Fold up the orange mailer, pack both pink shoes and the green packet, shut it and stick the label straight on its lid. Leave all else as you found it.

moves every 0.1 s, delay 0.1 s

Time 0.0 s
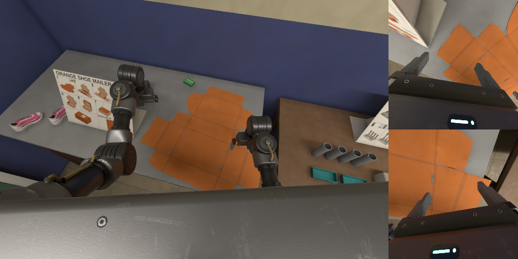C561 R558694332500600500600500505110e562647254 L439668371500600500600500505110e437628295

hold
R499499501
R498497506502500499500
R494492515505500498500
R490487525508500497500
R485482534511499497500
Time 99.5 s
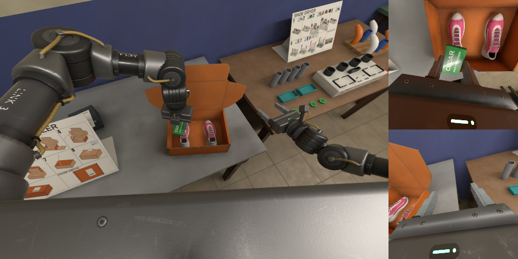C561 R577651361461531587591500540080e643595267 L484658341499600500599501485044e427565332

L541519507500482499500
L528531505501489499500e530531490
L516542503e522536488
L506548501
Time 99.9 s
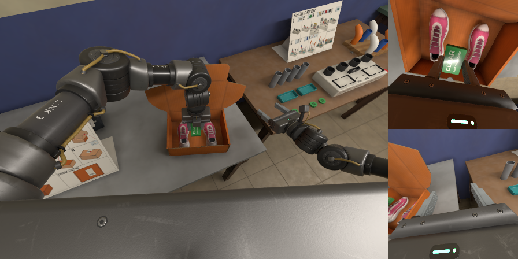C561 R577652361461531587591500540080e643595267 L500669344500600499600500507044e445575329

L500548501
L498541501e508530487
L499533500e507526487
L499523499
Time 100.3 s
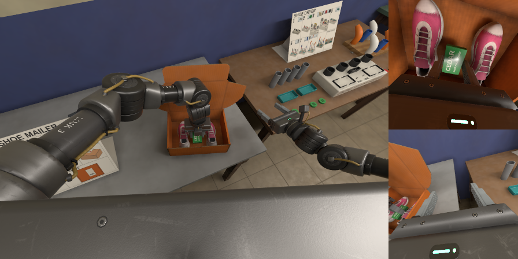C561 R577652361461531587591500541080e643595267 L501688344500600500600500506044e451589323

L499514500500500500510
L499507500500500500509
hold
hold
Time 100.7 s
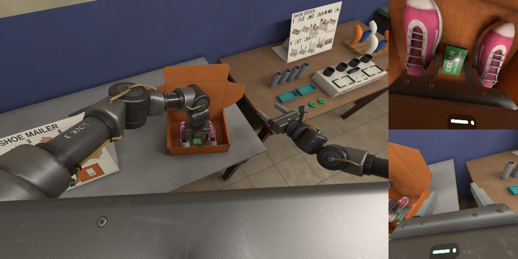C561 R577652361461531587591500541080e643595267 L501694344500600500600500506053e454594321

hold
hold
hold
hold
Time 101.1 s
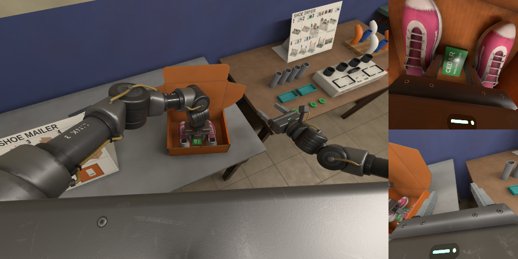C561 R577652361461531587591500541080e643595267 L500693344500600500600500506053e453594321

hold
L500500501
hold
hold
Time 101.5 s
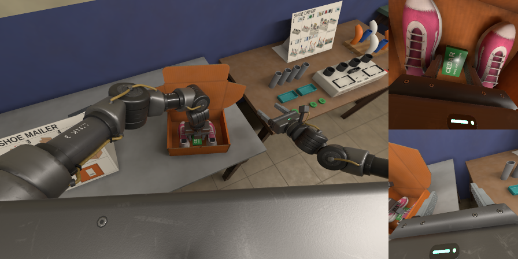C561 R577652361461531587591500541080e643595267 L500693344500600500600500506053e453594320

hold
R495498501 L500485500
R491495502 L500471500
R488494502 L500466500
R488494502 L499467500501501500527
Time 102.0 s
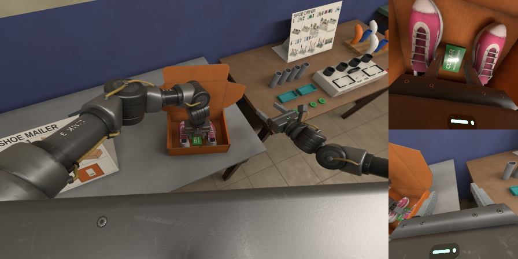C561 R575651362461531587591500541080e643595268 L500687344500600500600500506053e451591323

R489494503 L500466501506504498500
R490495503 L501466502511508497500e477480511
R489495502 L500466503513511496500e477480510
R488494502 L497467503513511496500e476481508
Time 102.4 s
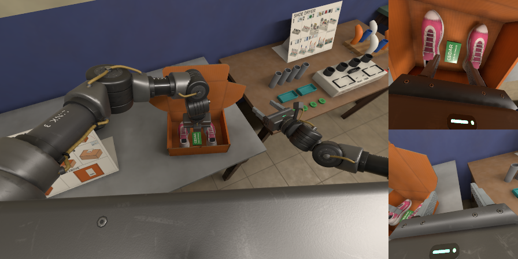C561 R570648363461531587591500541080e642597269 L501672345503600509600497500069e443583327

R488494502 L492469502513511496500e473481507
R489495502 L487471501513511496500e469484505
R489495502 L481476500513511496500e463490502
R489494502 L475480500514511496500e457493499
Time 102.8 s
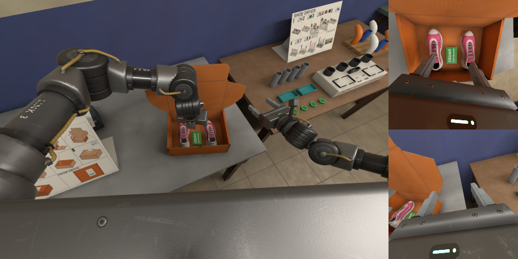C561 R565646364461531587591500541080e640598271 L498658346512595528598493482080e431575330

R488494502 L471487499514511496500e452498495
R489494502 L470491499513510495500e447503490
R489495502 L469494498513511495500
R489495503 L469495498514510496500
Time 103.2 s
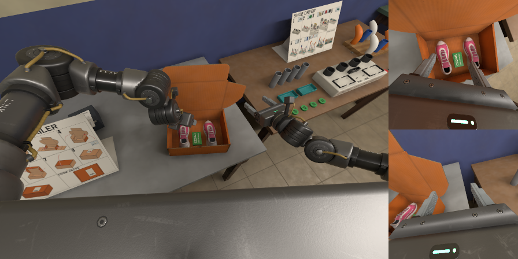C561 R561644365461531587591500541080e638600273 L486652345524587544593492465080e411573328

R488494503 L469494498514507496500
R489494502 L469494498515503495500
R490494501 L471493499514499495500
R491495501 L473493500513496496500e454537446
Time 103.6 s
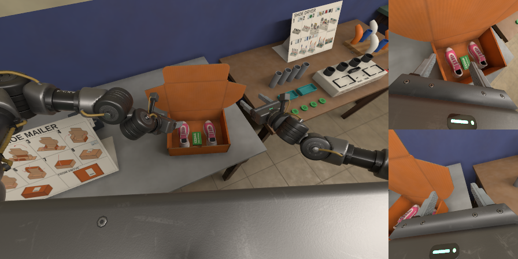C561 R556641366461531587591500541080e636602275 L473649345534574558589495454080e384582314

R492496502 L475492504513495496500e464546439
R492496502500499500500 L473490509514494496500e475550436
R490495502 L472487515516493495500
R489495502 L476485523517493495500
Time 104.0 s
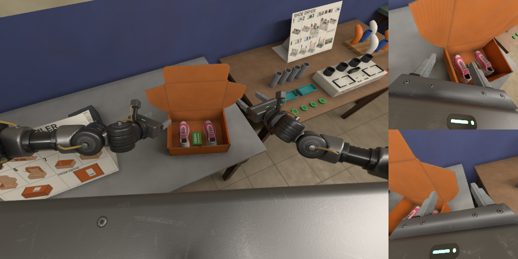C561 R552639367461531587591500541080e634604278 L460645347533558575592498461080e367603286

R489495503 L483483529517492495500
R490496504 L489482533517492495500
R492496503 L493484530516493496500
R495497501 L497490517510496497500
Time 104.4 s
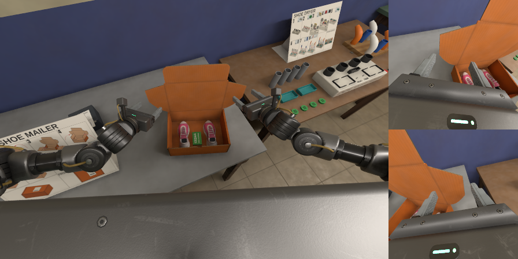C561 R548637368461531587591500541080e632605280 L453639357528539588595500470080e369609281

hold
hold
hold
L501500501
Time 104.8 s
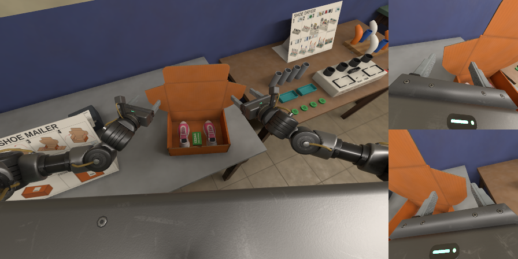C561 R546636368461531587591500541080e632606281 L451636361525531592596500473080e371612280

hold
R501501500
hold
hold
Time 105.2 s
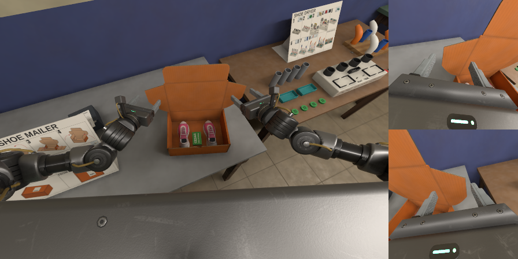C561 R546637368461531587591500541080e631605280 L452636361525531592596500473080e371612280

R491506518500501500500 L509506521500501500500
R482511533e476511524 L516511539e516494528
R483508524 L515508528
R490503501500500500495 L511504503499501500495
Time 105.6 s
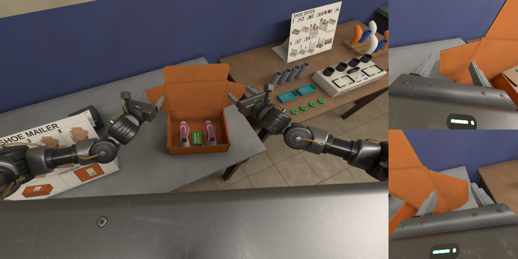C561 R542639377461530587591500541080e625609287 L456639371526530592596500473080e376611288

R495499480 L508499481
R496497470500501500482 L507496471501500500480
R492498470500502500500 L512497471501499500500
R487499475500503500479 L517498477501497500480
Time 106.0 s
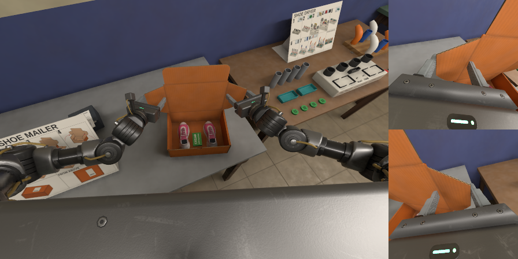C561 R541640371463531588592500539063e626611283 L457640365525531592596500473062e377614285

R488500482500506500500 L516499484500493500500
R486499485501510501478 L517499487500490500477
R486498488501513500500e451543488 L516499490501487500500e565543480
R487499490500516500472e439545487 L514499493501484500471e575542473
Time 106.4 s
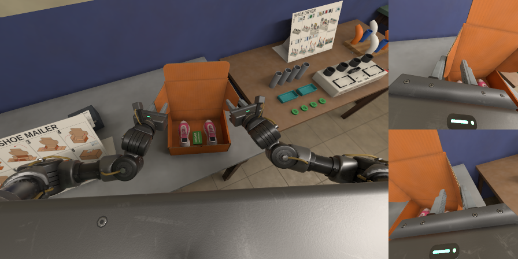C561 R536639362471530591595500531028e617622277 L464639357517531593598500482029e392628279

R491500495500516500500e435540485 L508500496500483500500e573532473
R495501498500515500500e438532482 L504501498500484500500e564522474
R495501498500510500500e454522484 L503501499500490500500e545514479
R497501498499505500500e474512487 L502501498499495500500
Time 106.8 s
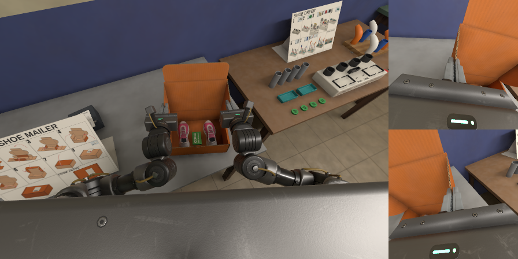C561 R532639360492530595600500509002e592638271 L468639356496530595600500505002e420641269

R499504494500502500500 L501504495500498500500e510504486
R500508489501500500500e498505480 L501508490501499500500e504506479
R501516480502499500500e503506470 L501516481502500500500e500508466
R502525474503499500500 L501525474503500500500e499509454
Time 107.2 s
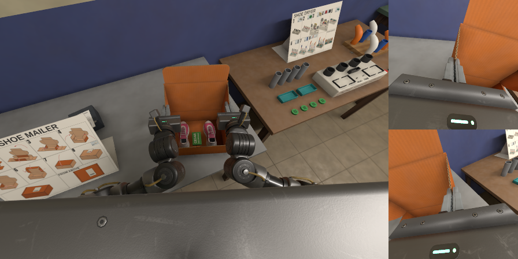C561 R531640358496527596600500504002e585642265 L469640354491527596600500509002e426644262

R502533472503500500500 L501533472504500501500e499508449
R502538475503500500500 L501538475504500501500e497504458
R502541480504500499500 L501541480504500501500
R502540486503499499500 L500539486503500502500
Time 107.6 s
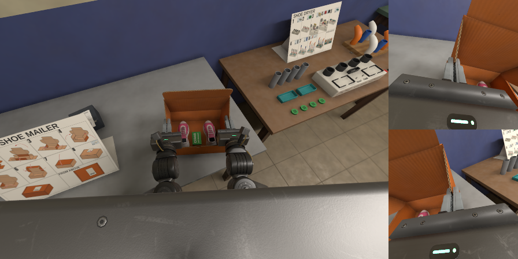C561 R532651347496517598600501504003e590643253 L470650343492517598600499509003e425647244

R501527493 L500527493501500502500
R500512499498501499500
hold
hold
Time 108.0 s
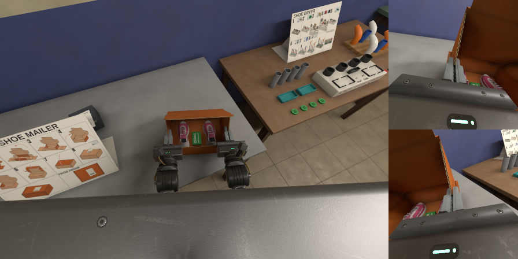C561 R532661342495511599600500505002e590643248 L470660338492511599600499508002e424647239

L500503501497500500523
hold
hold
hold
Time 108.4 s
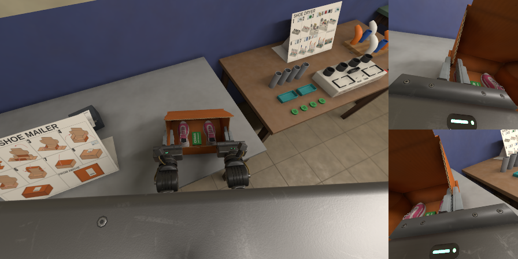C561 R532661342495512599600500505002e590643247 L470661338492513599600500508022e423647238

L500499498
L500498484
L499496469500501501500e496499471
L497491461499507504500e479495463
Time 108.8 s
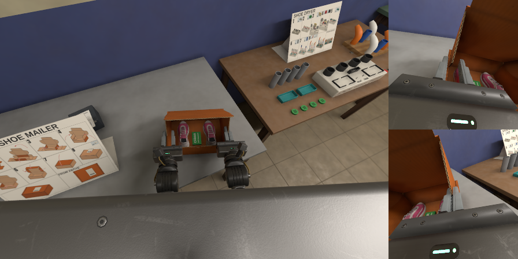C561 R532661342495512599600500505002e590643247 L470660333492514599600500508025e423647232

L493486463497513506500
L486478484496516507500
L479471508497517508540
L476468523497518508540
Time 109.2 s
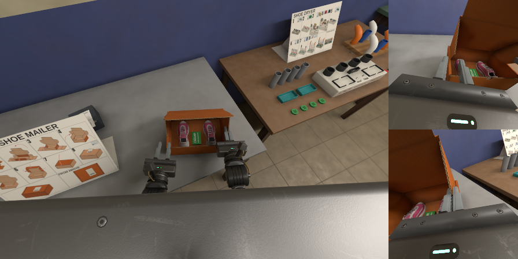C561 R532661342495512599600500505002e590643248 L466654322507518598599507492025e408643226

L477469526496518508540
L478469526497518508540
L478469525497517508540
L477469526496517508540
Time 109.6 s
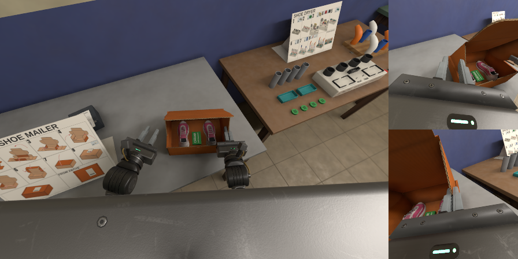C561 R532661342495512599600500505002e590643247 L456639333532526591591520462025e372626247

L478470526496518508540
L478470525496518507540
L480469524496518507534
L494470522495517508500
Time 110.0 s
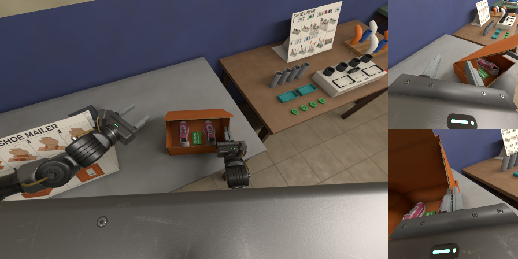C561 R533661342495512599600500505002e590643247 L448627342549533581577526442065e353600261

L511472518495517508500
L529479510495517509500e509475545
L544488502494517509500e521485554
R501503501498500500500 L550494497494515511500e531487561
